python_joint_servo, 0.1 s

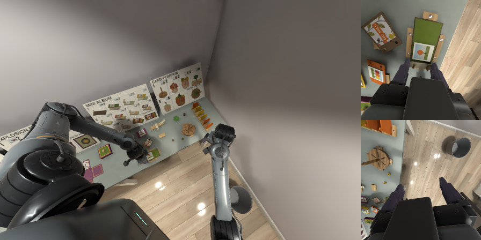R joints 19 -6 -37 90 20 -110 18, 463 5 226, 0 0 -100, 0 -100 0, 94. L joints 18 67 -85 111 -30 -40 84, 168 325 28, 0 0 -100, -41 -91 0, 55. Torso joints 771. Base. Camera 209 38 923, 35 27 -90, 62 -79 0
right.servo_j([0.339, -0.112, -0.641, 1.562, 0.341, -1.919, 0.319])
right.gripper.move(0.094)
left.servo_j([0.310, 1.174, -1.478, 1.939, -0.529, -0.700, 1.469])
left.gripper.move(0.055)
torso.move(0.771)
base.move(0.000, 0.000, 0.000)

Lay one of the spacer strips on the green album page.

left.servo_j([0.307, 1.166, -1.480, 1.923, -0.519, -0.696, 1.460])
left.gripper.move(0.044)
